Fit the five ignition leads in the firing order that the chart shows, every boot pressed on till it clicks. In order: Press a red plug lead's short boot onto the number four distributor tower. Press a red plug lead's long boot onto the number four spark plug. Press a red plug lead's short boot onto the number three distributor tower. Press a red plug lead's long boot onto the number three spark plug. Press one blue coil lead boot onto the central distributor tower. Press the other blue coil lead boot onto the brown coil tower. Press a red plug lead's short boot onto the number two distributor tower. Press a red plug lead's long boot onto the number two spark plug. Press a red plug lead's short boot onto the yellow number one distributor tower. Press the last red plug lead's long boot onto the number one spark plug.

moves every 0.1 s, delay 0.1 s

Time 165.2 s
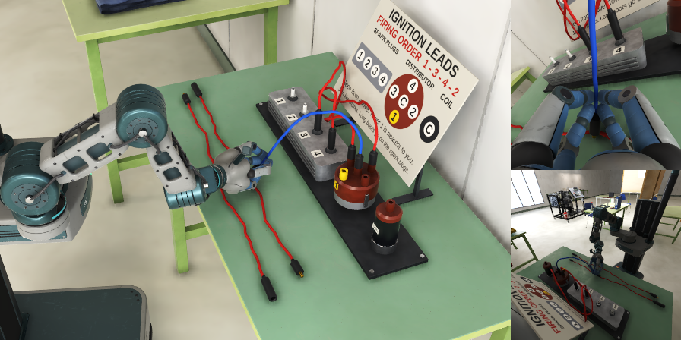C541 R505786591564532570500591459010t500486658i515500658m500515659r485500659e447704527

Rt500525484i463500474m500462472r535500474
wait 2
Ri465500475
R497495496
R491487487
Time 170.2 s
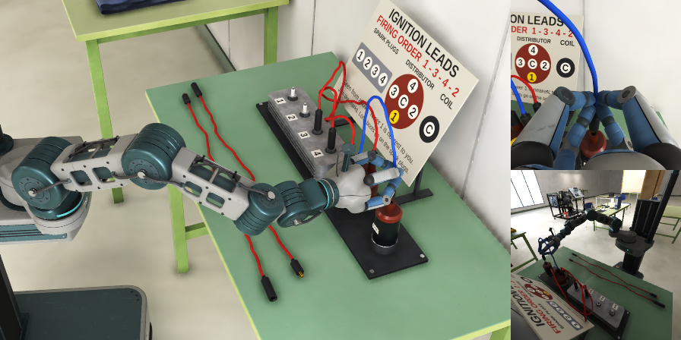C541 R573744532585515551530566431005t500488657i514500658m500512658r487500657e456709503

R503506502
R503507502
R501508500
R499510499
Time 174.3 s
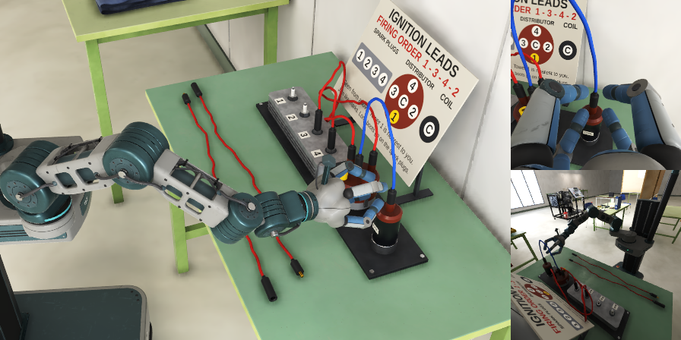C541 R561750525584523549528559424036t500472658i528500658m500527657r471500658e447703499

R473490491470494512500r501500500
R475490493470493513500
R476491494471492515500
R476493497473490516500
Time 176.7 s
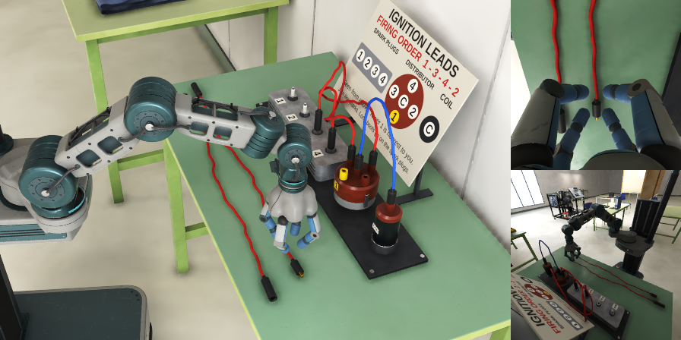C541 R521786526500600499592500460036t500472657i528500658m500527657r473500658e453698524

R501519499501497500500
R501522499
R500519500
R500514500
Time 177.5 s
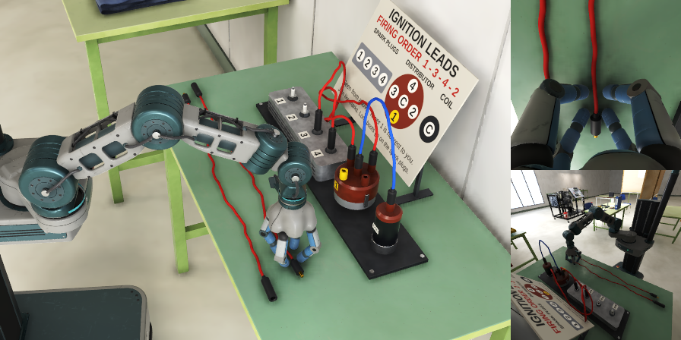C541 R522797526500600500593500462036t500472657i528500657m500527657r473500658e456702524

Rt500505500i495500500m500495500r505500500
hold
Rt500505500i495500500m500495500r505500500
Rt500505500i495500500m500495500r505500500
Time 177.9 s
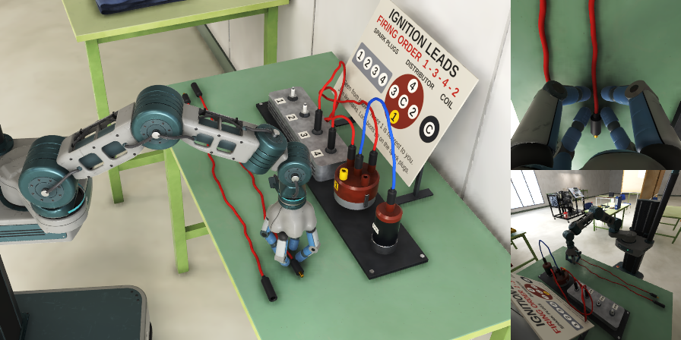C541 R522797526500600500593500462028t500477658i524500657m500523657r477500658e456702524

Rt500505500i495500500m500495500r505500500
Rt500505500i495500500m500495500r505500500
Rt500505500i495500500m500495500r505500500
Rt500505500i495500500m500495500r505500500
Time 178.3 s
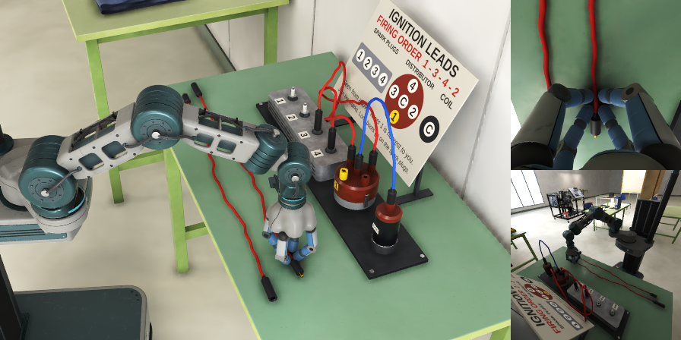C541 R522797526500600500593500462017t500483658i518500658m500518658r482500658e456702524

Rt500506500i495500500m500495500r506500500
Rt500506499i494500499m500494499r506500499
R500501500t500507499i493500499m500493499r508500499
Rt500502499i492500499m500497499r508500499
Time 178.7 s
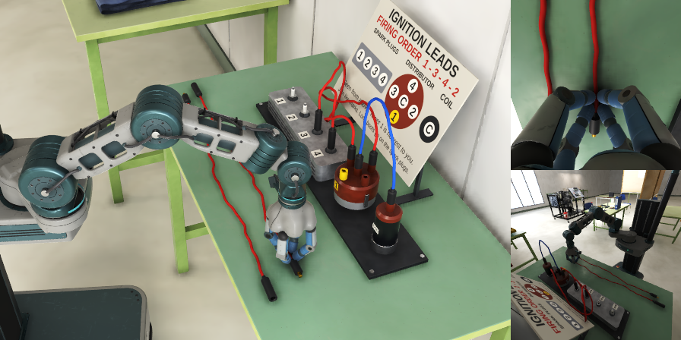C541 R522797526500600500593500462012t500486659i516500659m500517659r484500659e456702524

Rt500507496i490500495m500490495r510500495
Rt500517491i476500486m500475486r524500486
Rt500525485i465500475m500464476r535500475
Rt500527483i462500472m500461472r537500472
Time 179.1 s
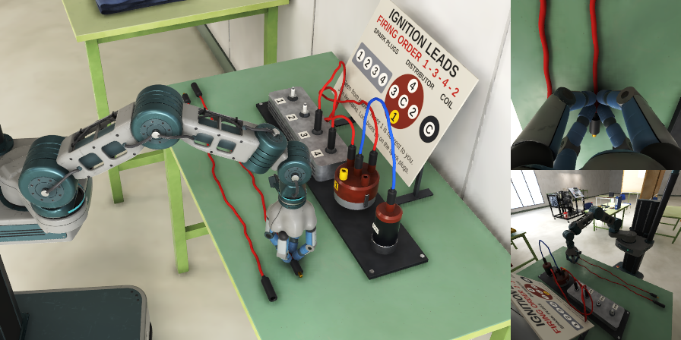C541 R522797526500600500593500462008t500488658i515500659m500515659r488500659e456702524

Rm500463473
hold
hold
hold
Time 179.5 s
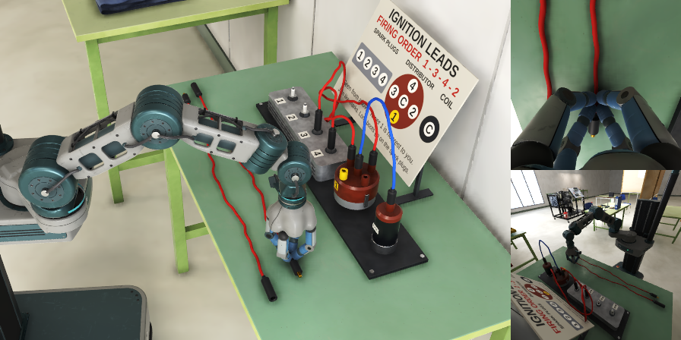C541 R522797526500600500593500462006t500488658i514500659m500513658r488500658e456702524

hold
hold
hold
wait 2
R500488500
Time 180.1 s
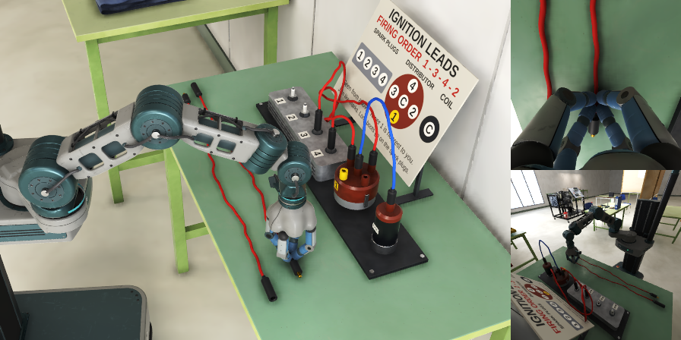C541 R522797526500600500593500462006t500488658i514500659m500513658r488500658e456702524

R501473500
R502459501500502500500
R503450503500506500500e492486502
R507443506500512500500e495487505
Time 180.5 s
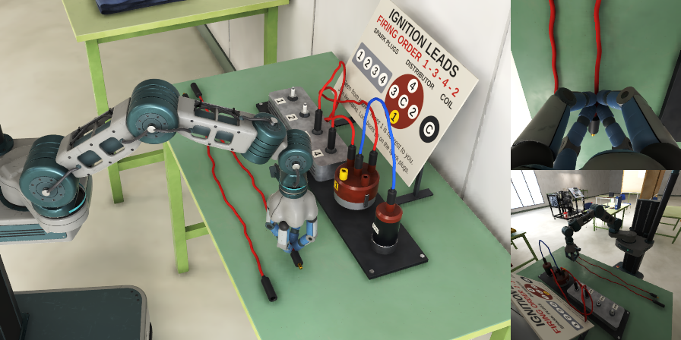C541 R522787526500600500592500461006t500489658i514500659m500513658r488500658e454698524

R510440508500517500500e501489508
R515442512500522498500e505491512
R518445515499524495500e503492518
R518455516500523487500
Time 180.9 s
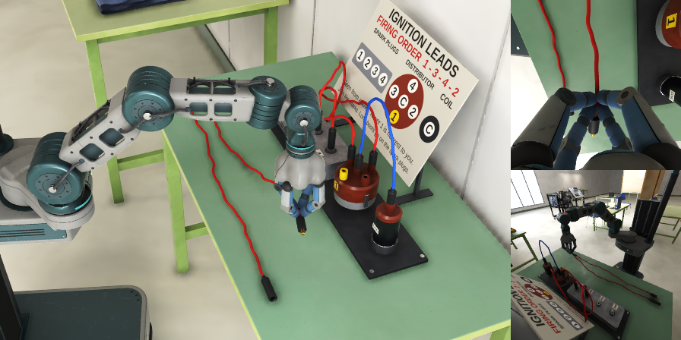C541 R526762529502600500580498441006t500489658i514500659m500513658r488500658e453692527

R517466516500520479500
R515474513503517475500
R516479514507515474500
R518484514511514474500
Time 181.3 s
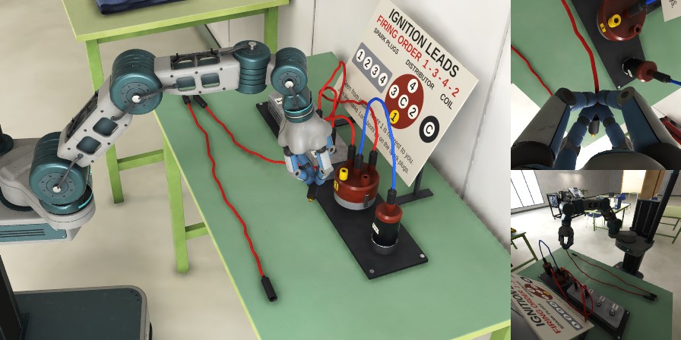C541 R534746536528596498556482419005t500489658i514500659m500513658r488500658e444686530

R518486515515513475500
R518490515519511477500
R517493514523509478500
R517496513525507480500m500464474
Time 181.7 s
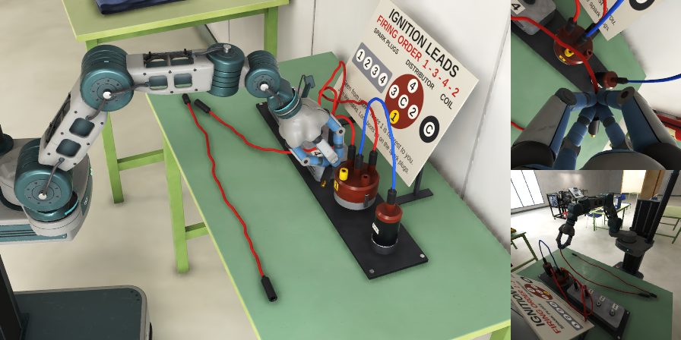C541 R543739542560580507532485407005t500489658i514500659m500513658r488500658e433682526

R517498513527505482500
R517501512529502485500
R516504511530501487500
R515506510531499489500t500524484e515524483
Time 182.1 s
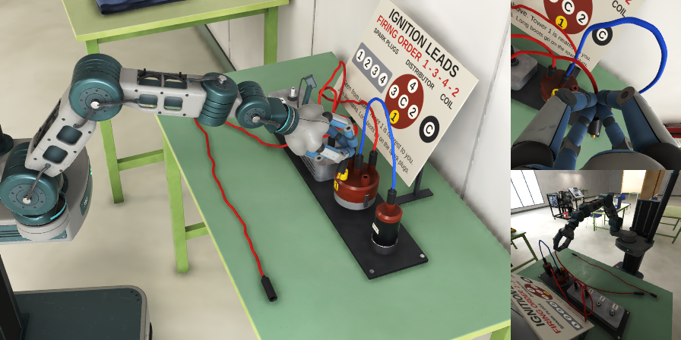C541 R551738549579555528524515404004t500490658i514500659m500513658r489500658e431684520

R515507511531497490500
R515509509531496492500
R514512509531494493500
R514515510527494492500
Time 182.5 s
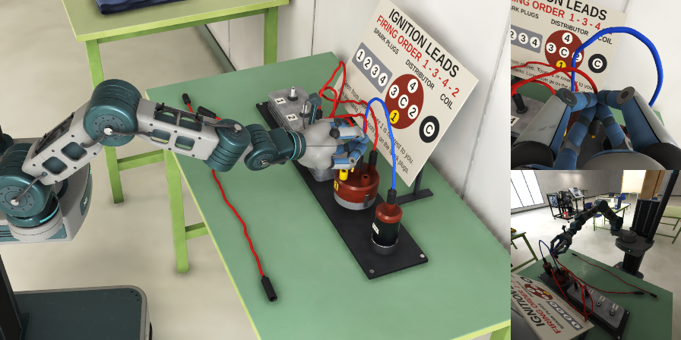C541 R558740553583528548530552420004t500490657i514500659m500513658r488500658e439695514

R514517509522495491500
R512519509514496493500
R509519506507498496500
R505511503
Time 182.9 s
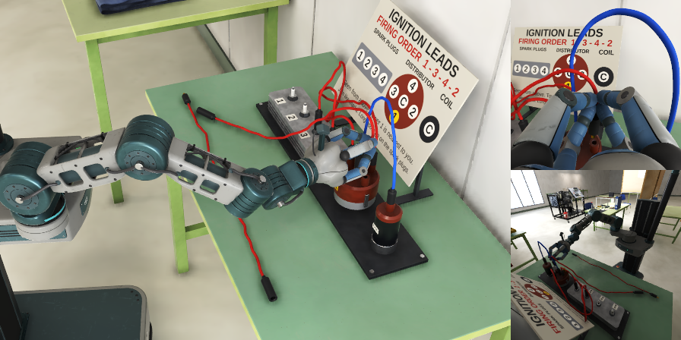C541 R563746558580502559541570442003t500490657i514500659m500512658r488500658e452712511

R502504502
R500501500
hold
hold
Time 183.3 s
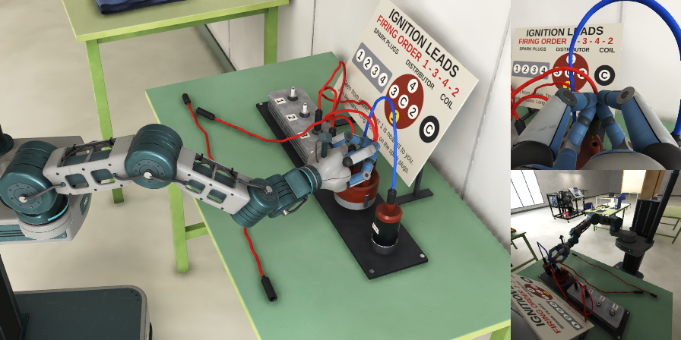C541 R565748559580500560542571443003t500490657i514500659m500512658r488500658e454716511

hold
hold
hold
hold
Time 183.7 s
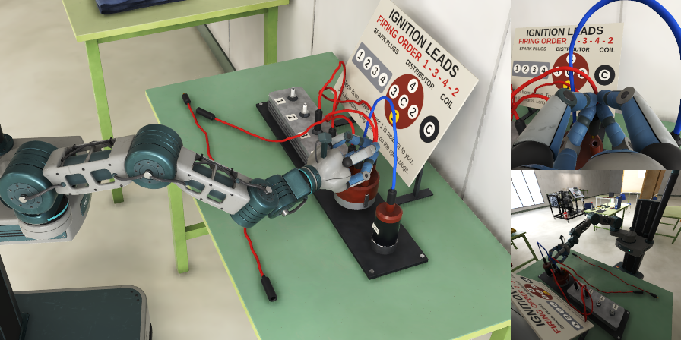C541 R565749559580500560542571443003t500490657i514500659m500512658r488500658e454716511

R497503498499501498500
R495505496499501496500
R497506497
R501506501500499499500
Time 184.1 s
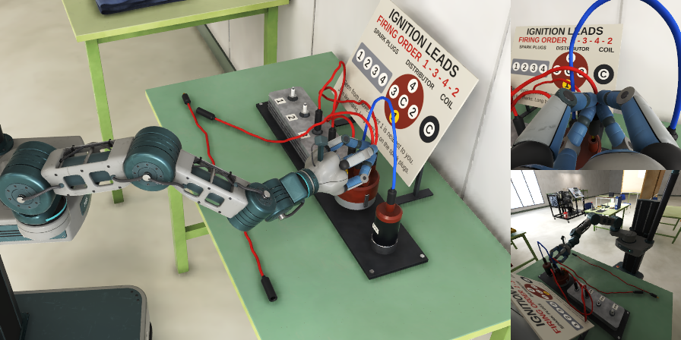C541 R563750557581498559544569442003t500490657i514500659m500512658r488500658e454717511

R503506503
R503507502
R501509500
R499510499
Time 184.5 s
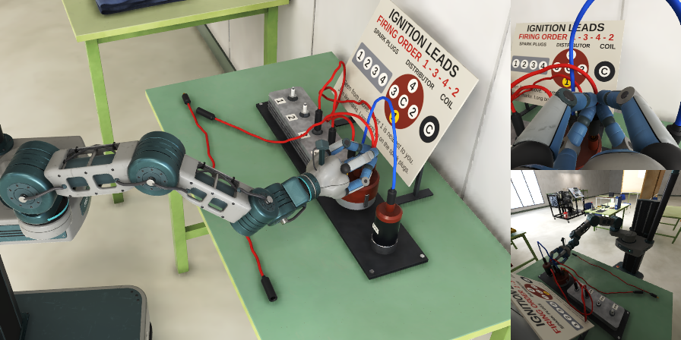C541 R564753558580497560545569443003t500490657i514500659m500512658r488500658e455720511

R498511500
R499514500
R500515500
R500516500
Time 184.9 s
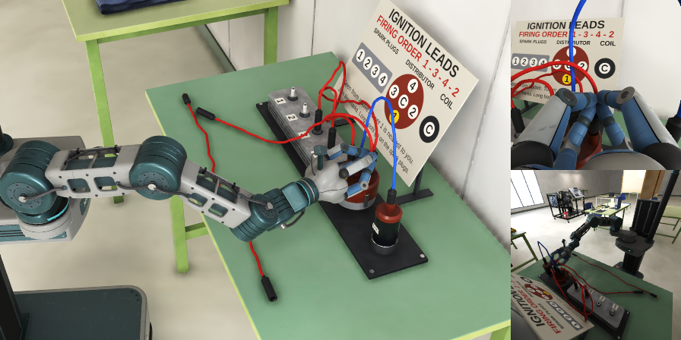C541 R564756558580496560546568443003t500490657i514500659m500512658r488500658e456722510

R500515500e498508500
hold
R501511500
hold
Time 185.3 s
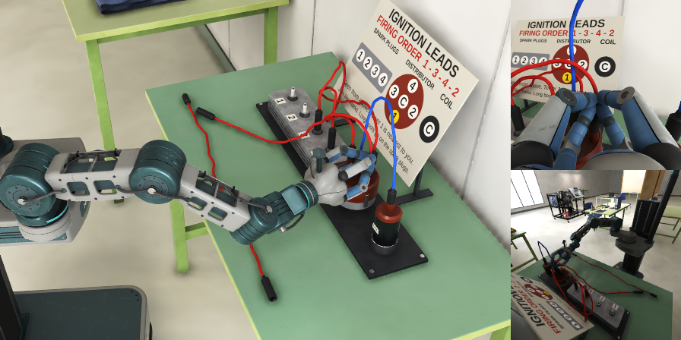C541 R564757558580495560546568443003t500490657i514500659m500512658r488500658e456725510

R501510500
R501506500
R501501500
R501498500
R500496500
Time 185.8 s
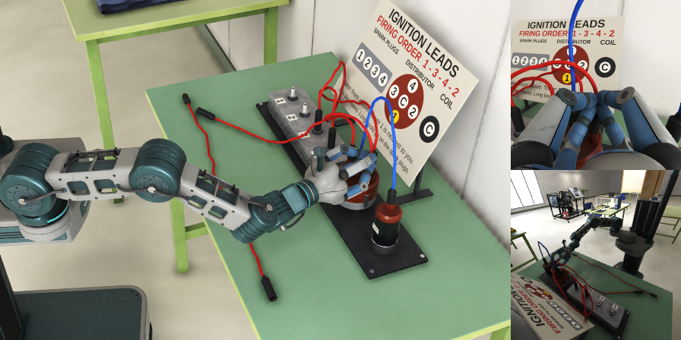C541 R564756558580496560546568443003t500490657i514500659m500512658r488500658e456724510

R500496500
hold
hold
R501503500
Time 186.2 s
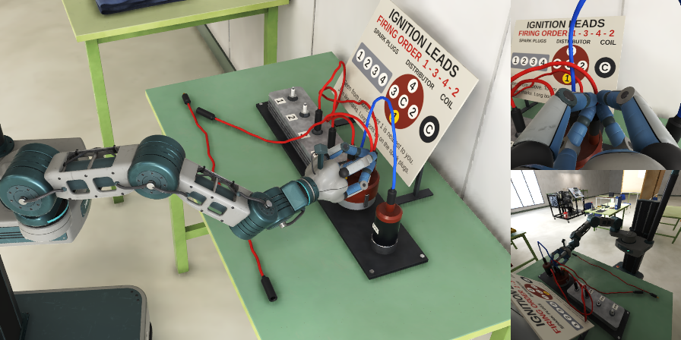C541 R564755558580498560545569443003t500490657i514500659m500512658r488500658e455722511

R501507500t500523485i463500473m500465475r535500474
R500506499t500515490i472500481m500475483r525500482
R500505500t500500497i492500493m500494494r506500494
Rt500489500i506500498m500508499r491500499
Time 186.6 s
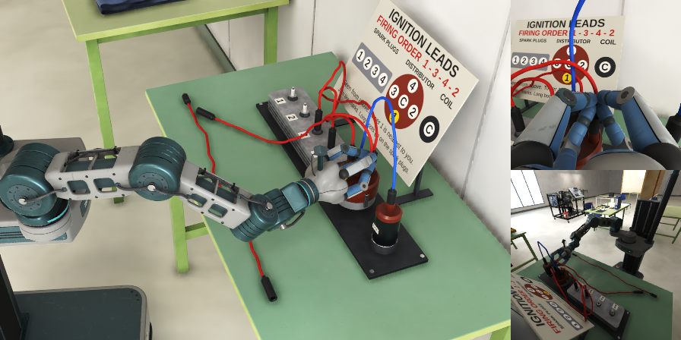C541 R564756558580497560545568443004t500490657i514500659m500512658r488500658e456723510

Rt500487501i508500499m500510500r489500500
R500505499t500486502i509500500m500511501r488500501
Rt500494501i505500500m500509501r490500501
Rt500499500i502500500m500502500r491500501
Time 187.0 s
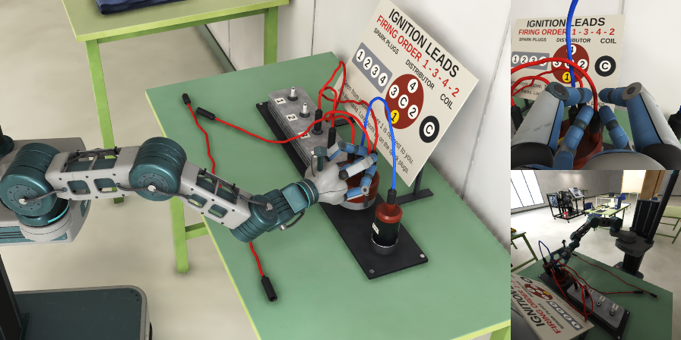C541 R564757558580497560545569443025t500478657i521500657m500521657r481500656e456723510

Rt500502500m500499500
Ri499500500r494500502
hold
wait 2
R489501492t500491500i509500500m500509500r485500502
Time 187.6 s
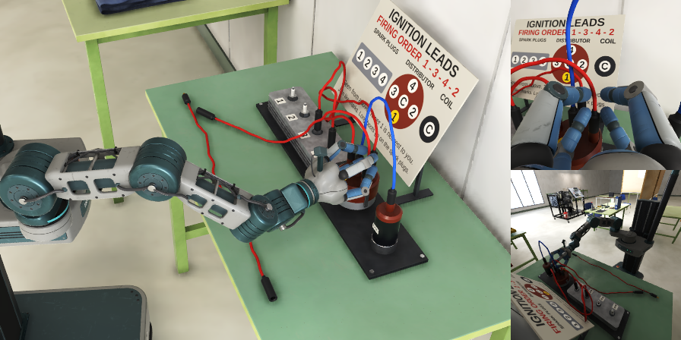C541 R564757558580497560545569443026t500478657i522500657m500523657r476500656e456723510

R477499485498500501500r484500502
R466490481492500501500r490500500
R462485485484498503500r501500499
R463482493476496506500r505500499e458452497
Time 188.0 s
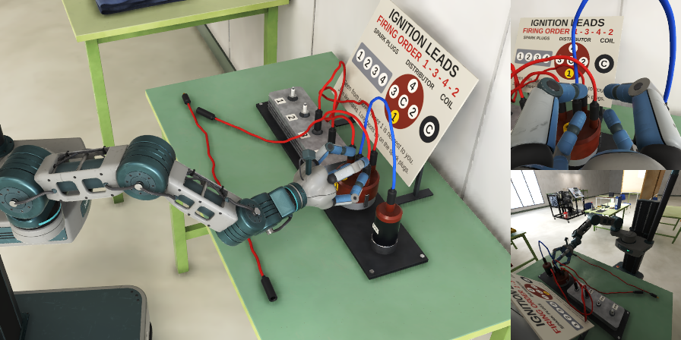C541 R555755553581501559544566439043t500469657i530500657m500531657r463500658e449717506

R466482501470494508500
R467481510468492508500r503500500
R467481518468490508500
R466483526469489508500
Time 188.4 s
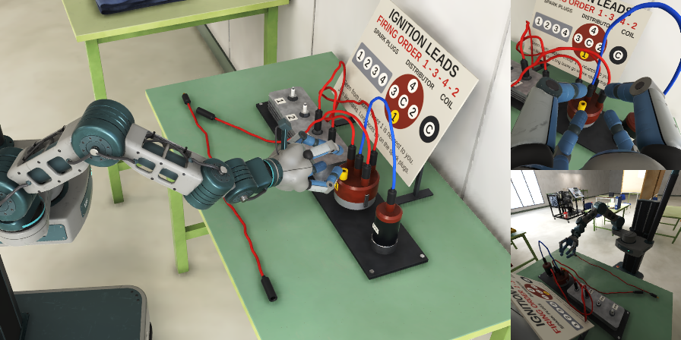C541 R540748552575531559545541421044t500469657i531500657m500532657r467500657e431696508

R465483533469487509500
R464485541470486509500
R463487548471485510500
R462491554473483510500
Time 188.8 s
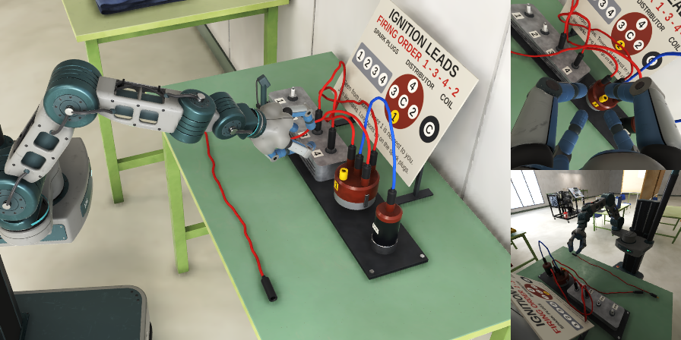C541 R525742565560563550558510419044t500469657i531500657m500532657r468500657e419682518

R464494557475483510500
R465498559477483510500e513499535
R466500561479483510500e518506540
R467504561480483511500e523507544
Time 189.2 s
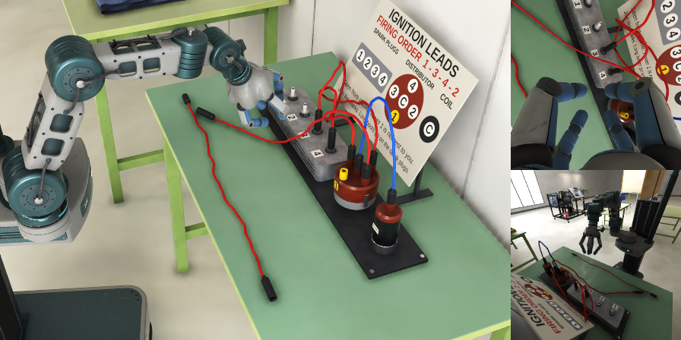C541 R508740588539585535576491436044t500469657i531500657m500532657r468500657e420678531

R468508561481482511500e526508550
R469512561483482511500
R469516561484482511500
R471520560485482511500
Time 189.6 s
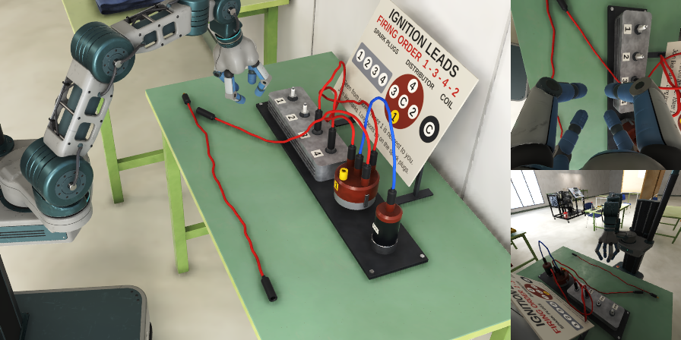C541 R494743612518597517591490461044t500469657i531500657m500532657r468500657e429682551

R473525559487482511500
R474530555491481507500
R475536551495481504500
R477542545498482502500e504523537
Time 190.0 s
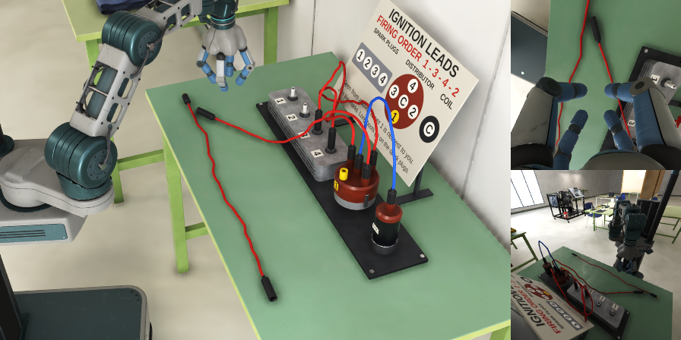C541 R481754636502600501599498489044t500469657i531500657m500532657r468500657e438689576

R482548539500483500500e500523529
R487549528501488500500e500520520
R491546518501494500500e501519514
R496537509
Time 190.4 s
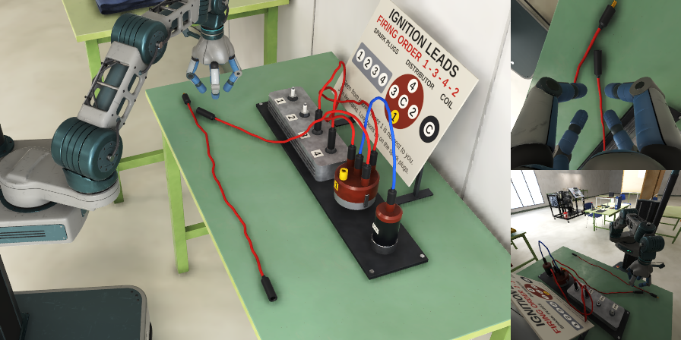C541 R472774653500600499599500513044t500469657i531500657m500532657r468500657e439699590

R498526503
R500513500501500499500
hold
R500500500
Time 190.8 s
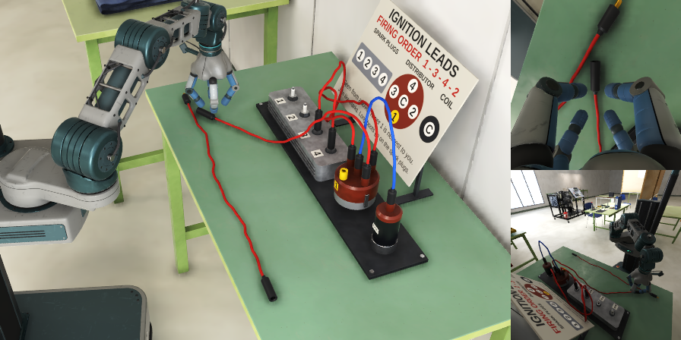C541 R471786655500600499599500514044t500469657i531500657m500532657r468500657e439704593

R500500500
R500502500
R500510499500501501500
R500519498
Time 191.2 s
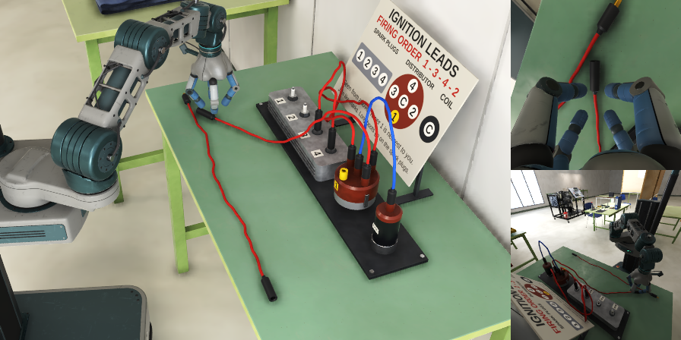C541 R471786655501600500599499514044t500469657i531500657m500532657r468500657e439704593

R501522498501501500500
R500520499
R500515500
R500510500
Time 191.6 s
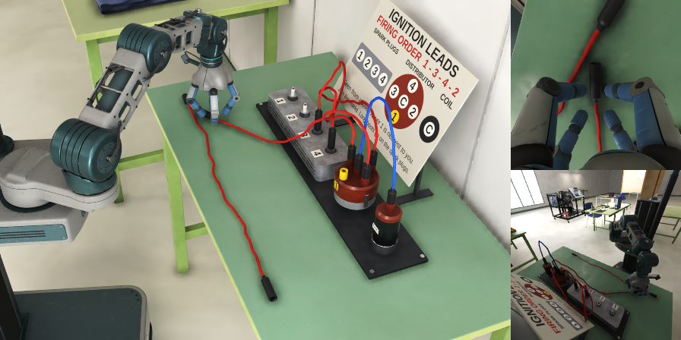C541 R471794655500600500599500513044t500469657i531500657m500532657r468500657e440707594

R500504500500500500500
hold
Rt500505500i496500500m500496500r505500500
hold
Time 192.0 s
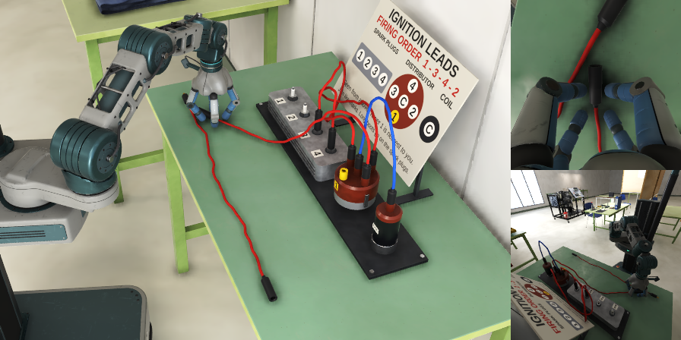C541 R471797655500600500599500513044t500469657i531500657m500532657r468500657e440708594

Rt500505500i496500500m500496500r505500500
Rt500505500i496500500m500496500r505500500
Rt500505500i496500500m500496500r505500500
Rt500505500i496500500m500496500r505500500
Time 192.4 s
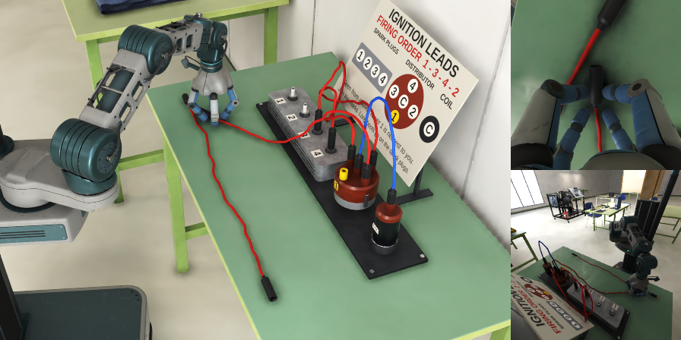C541 R471797655500600500599500513034t500475657i527500657m500527657r474500657e440708594

Rt500499500i501500500m500496500r505500500
Rm500496500r505500500
Rm500496501r505500500
Rm500496500r505500500
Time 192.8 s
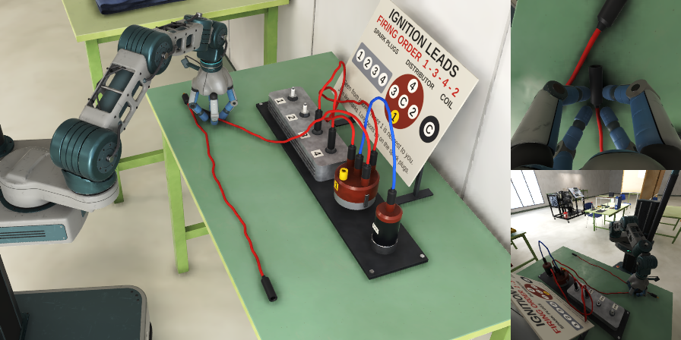C541 R471797655500600500599500513028t500476658i527500658m500523657r480500658e440708594

Rm500495500r505500500
Rm500494500r505500500
Rr505500500
Rm500494500r506500500
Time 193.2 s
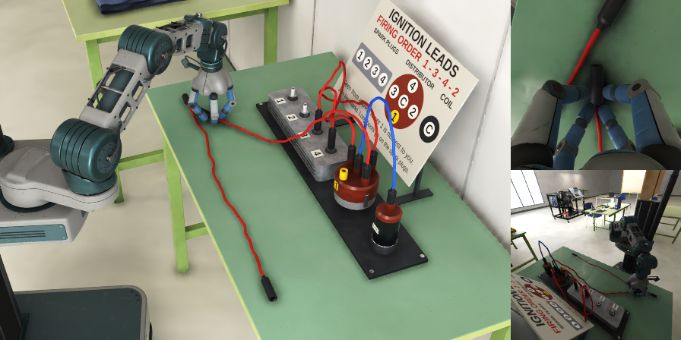C541 R471797655500600500599500513025t500475658i527500657m500518658r485500658e440708594

Rm500492499r507500499
Rm500492499r508500499
Rm500495498r509500498
Rt500505498i493500497m500488494r511500494
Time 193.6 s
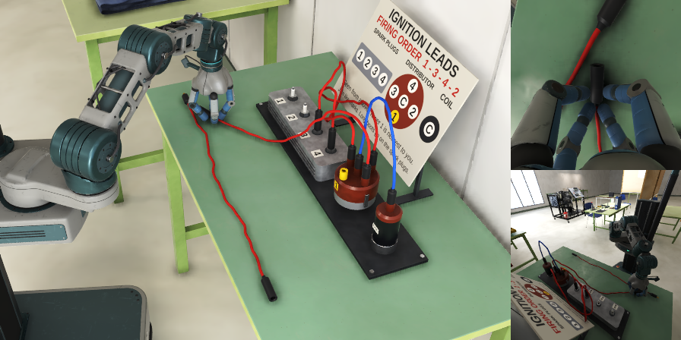C541 R471797655500600500599500513023t500475658i527500657m500517660r487500660e440708594

Rt500514494i479500491m500474485r524500485
Rt500521489i468500483m500464475r535500474
Rt500521488i467500480m500461472r537500471
Ri468500481
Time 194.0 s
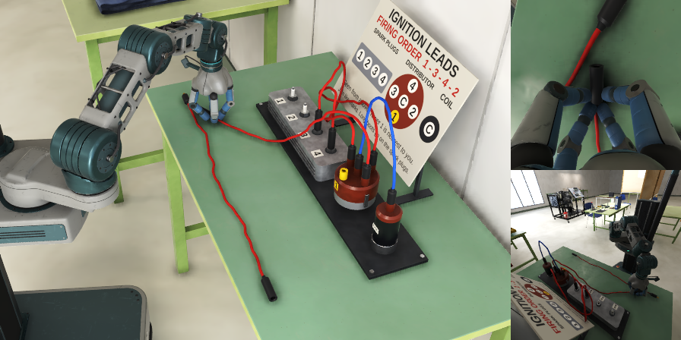C541 R471797655500600500599500513016t500480656i523500656m500515659r489500659e440708594

Rt500517491i472500484m500465476r534500475
Rt500512494i478500489m500471482r528500482
hold
R500498500
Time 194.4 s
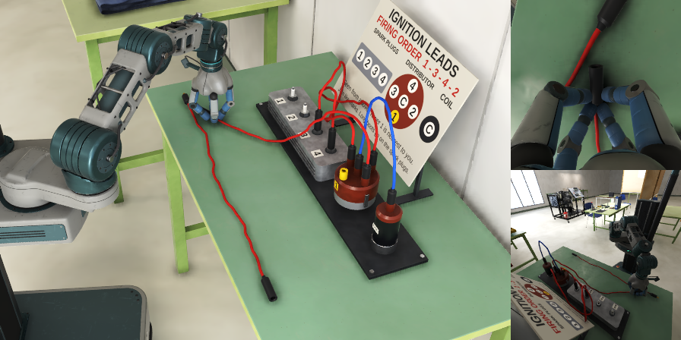C541 R471797655500600500599500513015t500480655i523500656m500514659r490500659e440708594

R501488500r528500481
R502474500
R504460500502497497500
R507453500504493494500e490481486
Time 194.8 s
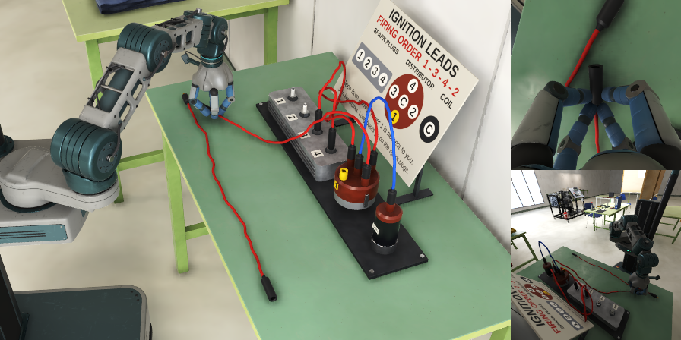C541 R472792655500600500599500513015t500480655i524500656m500514659r490500659e440705593

R510451499507487489500e484478479
R513454499510483483500t500515493i474500486m500468479r531500478e478475474
R514458499509481479500t500514493i476500487m500470480r529500480e476476473
R516461499507480477500t500516492i473500485m500467478r532500477e478481476
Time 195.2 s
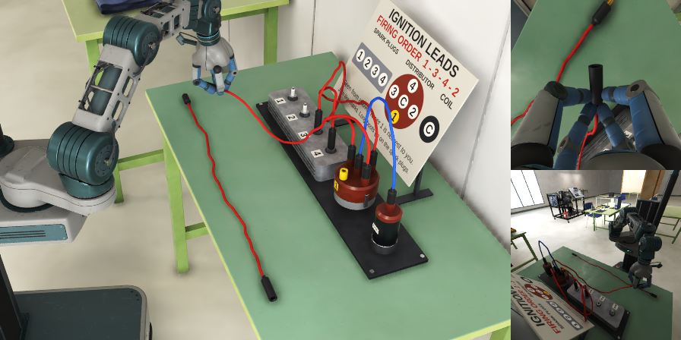C541 R476771655515598512594482529015t500480655i524500656m500514659r490500659e433696584

R518466499504481476500t500518490i469500482m500464474r535500474
R520469498503483475500t500519489i468500480m500462472r536500472
R521472498501484474500
R522475497498485473500t500518490
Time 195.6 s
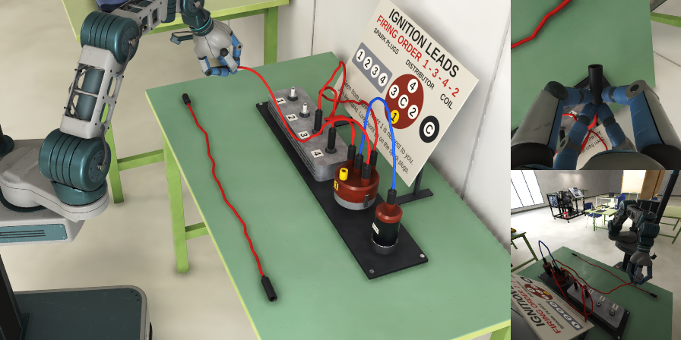C541 R485756656541586529571450550015t500481655i523500656m500514659r490500658e425688575

R523479497496486472500
R524482496495488472500
R524486495493490472500
R525489495492492471500
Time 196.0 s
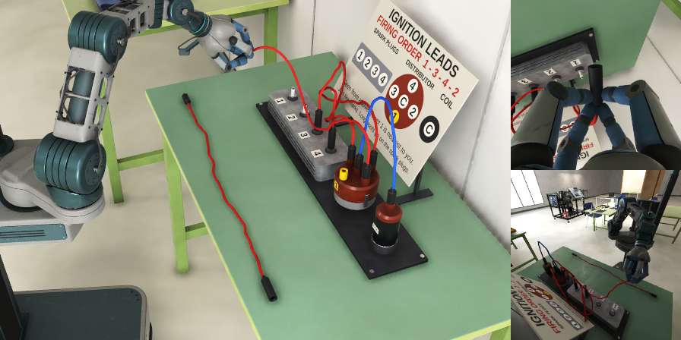C541 R495745655566566537533431564015t500481655i524500656m500515659r491500658e421686570

R527492494492494471500
R529495492495496471500
R532500491501499470500
R535505488507500471500e512535514
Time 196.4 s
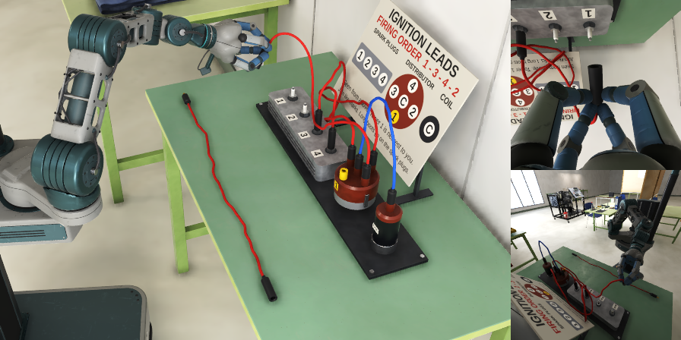C541 R508741652584537539496431573015t500481655i524500656m500515659r491500658e421689572

R540514485509500477500
R543522480508500484500
R539529481504500492500
R530532484502500497500
